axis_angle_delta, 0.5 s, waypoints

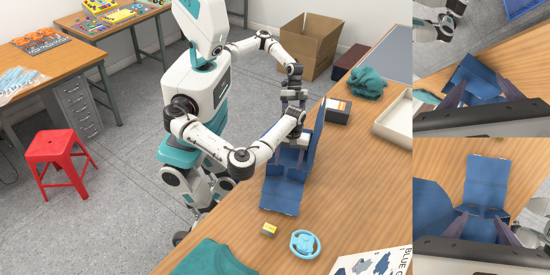R 455 -85 93, 2 0 -100, -100 -3 -2, 76. L 432 172 94, 17 -51 -84, 66 69 -29, 89. Base. Camera 517 -1008 1058, -31 67 -67, 93 37 -6

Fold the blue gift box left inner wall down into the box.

right position: -0.1 -0.2 -1.2; rotation: -0.15 0.96 -0.23 0.8; gripper: 7.8
left position: 0.4 -3.3 -0.8; rotation: 0.70 -0.69 -0.16 20.7; gripper: 8.9
base: 0.0 0.0 0.0
